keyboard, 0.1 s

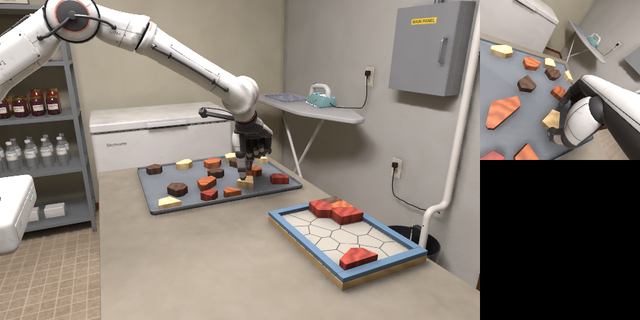R 13 383 1045, 0 100 0, 26 0 96, 37, tips 21 26 176, 21 107 178, 9 62 105, -14 57 94, -30 55 85. Base. Camera 1283, -1 32 95, 100 2 0

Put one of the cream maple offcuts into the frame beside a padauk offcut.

> f2 x1
